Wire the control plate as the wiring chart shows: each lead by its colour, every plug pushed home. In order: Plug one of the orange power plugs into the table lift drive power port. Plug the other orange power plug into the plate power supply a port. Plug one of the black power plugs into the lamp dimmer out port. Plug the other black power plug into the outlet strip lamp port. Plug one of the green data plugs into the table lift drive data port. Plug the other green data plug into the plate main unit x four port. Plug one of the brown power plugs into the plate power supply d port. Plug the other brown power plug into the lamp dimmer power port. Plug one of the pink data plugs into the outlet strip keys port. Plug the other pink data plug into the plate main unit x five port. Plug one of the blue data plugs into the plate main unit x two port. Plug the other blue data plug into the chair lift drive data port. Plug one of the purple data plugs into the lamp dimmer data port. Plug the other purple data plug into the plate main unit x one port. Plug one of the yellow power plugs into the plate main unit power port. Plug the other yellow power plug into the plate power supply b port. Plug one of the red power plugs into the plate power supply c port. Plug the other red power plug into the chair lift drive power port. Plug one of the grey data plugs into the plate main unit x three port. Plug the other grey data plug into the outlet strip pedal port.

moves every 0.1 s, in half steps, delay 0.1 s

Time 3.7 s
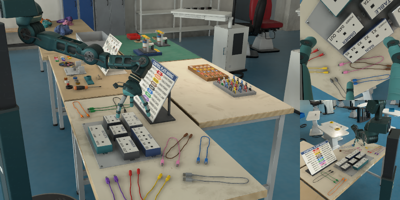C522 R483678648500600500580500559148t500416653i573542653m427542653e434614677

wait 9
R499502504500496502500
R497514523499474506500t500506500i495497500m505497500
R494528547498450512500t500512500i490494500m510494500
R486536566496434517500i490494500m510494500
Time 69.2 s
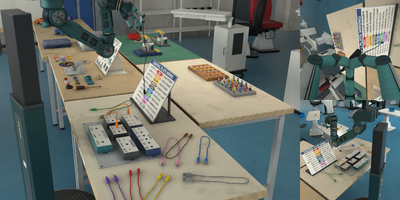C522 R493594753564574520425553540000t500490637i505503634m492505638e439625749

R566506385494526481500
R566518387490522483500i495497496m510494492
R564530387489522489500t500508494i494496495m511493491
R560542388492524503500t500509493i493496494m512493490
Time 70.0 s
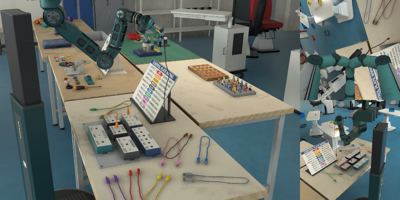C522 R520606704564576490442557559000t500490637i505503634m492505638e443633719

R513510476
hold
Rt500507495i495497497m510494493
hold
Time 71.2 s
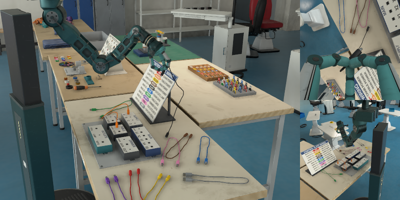C522 R523644696537592490432535564000t500490638i505503635m492505638e439637713

R489636495505500522500t500509493i493496494m513493490
R487636496505500522500t500510492i492495493m513492489
R483634496505500522500t500510493
R479636495505500522500
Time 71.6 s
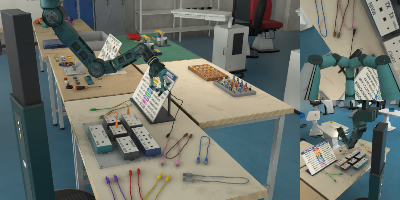C522 R520673695522597493427521566000t500490638i505503635m492505638e433642712

R477632495507498521500
R475626495506498519500
R473618495506498517500
R473600497504498514500
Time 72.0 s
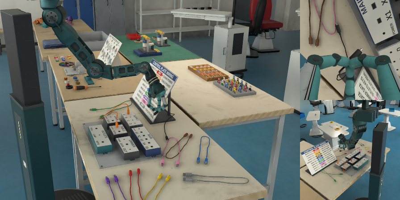C522 R515701694506600497425507565000t500491638i505503635m492505638e432643710

R477580497503500510500
R482558498503500506500
R488542498
R490530497t500509494i494496495m512493491
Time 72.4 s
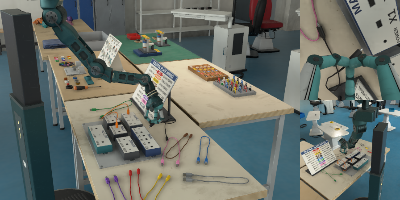C522 R510717694500600500424500565000t500491638i505503635m492505638e433642709

R490522497t500508495i495497496m510494492
R487506496
R485492496
R483482494
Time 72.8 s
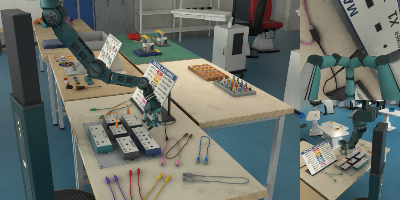C522 R508720693500600500424500565000t500491638i505503635m492505638e432643709

R479480493
R475482491t500506496i497498498m508496494
R475486491
R473490491
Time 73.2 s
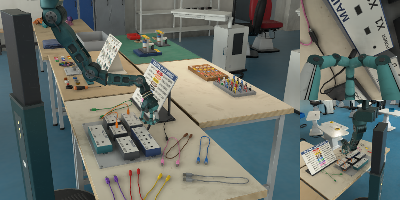C522 R503716691500600500424500565000t500491638i506503635m492505638e426647708

R473494491
R477498491
R483498494
R490492497
